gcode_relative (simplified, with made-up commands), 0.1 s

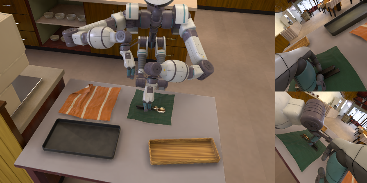R 658 -185 130, 1 1 -100, 98 18 1, 13, tips 24 35 133, 26 83 136, 9 54 93. L 830 -80 12, -2 -1 -100, -100 5 2, 2, tips 23 -41 133, 27 -72 136, 9 -55 79. Base. Camera 1760 -144 997, -74 0 -67, -1 100 2

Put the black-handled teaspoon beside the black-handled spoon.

T1 G91 G1 X3.0 Y-7.7 Z-0.2
T2 G91 G1 X0.0 Y0.0 Z0.0 A0.0 B0.0 C0.0 S5.2
T2 M100 (thumb) 1.0 2.2 0.0
T2 M100 (index) 0.0 -2.2 0.0
